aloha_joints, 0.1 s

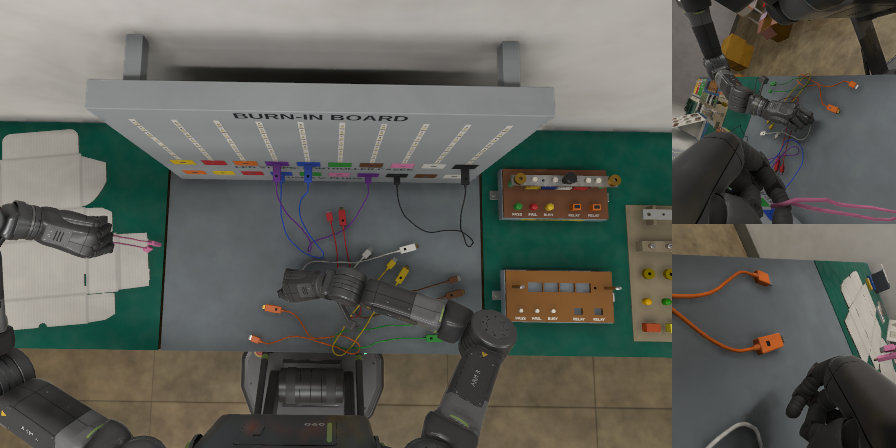R joints 42 33 -80 107 -121 45 130, 323 15 26, 32 12 -94, -34 94 0, 17, tips 17 25 106, 17 69 108, 7 44 74, -10 41 64, -22 40 58. L joints 52 65 -28 86 115 -106 -102, 408 377 318, 29 -17 -94, 50 87 0, 0, tips 16 -42 107, 19 -51 108, 7 -45 63, -10 -43 56, -22 -42 51. Torso joints 382. Base. Camera 308 -67 1275, 13 -1 -99, 1 -100 1
[0.911, 1.132, -0.487, 1.509, 2.005, -1.858, -1.775, 0.00, 0.016, -0.042, 0.107, 0.019, -0.051, 0.108, 0.007, -0.045, 0.063, -0.010, -0.043, 0.056, -0.022, -0.042, 0.051, 0.734, 0.574, -1.394, 1.870, -2.103, 0.789, 2.271, 0.18, 0.017, 0.025, 0.106, 0.017, 0.069, 0.108, 0.007, 0.044, 0.074, -0.010, 0.041, 0.064, -0.022, 0.040, 0.058, 0.382, 0.000, 0.000, 0.000]

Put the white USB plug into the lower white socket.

[0.912, 1.132, -0.487, 1.509, 2.005, -1.858, -1.775, 0.00, 0.020, -0.061, 0.094, 0.023, -0.033, 0.094, 0.007, -0.045, 0.063, -0.010, -0.043, 0.056, -0.021, -0.041, 0.052, 0.736, 0.587, -1.392, 1.871, -2.088, 0.785, 2.255, 0.17, 0.017, 0.024, 0.106, 0.017, 0.070, 0.108, 0.007, 0.044, 0.074, -0.010, 0.041, 0.066, -0.021, 0.040, 0.058, 0.382, 0.000, 0.000, 0.001]
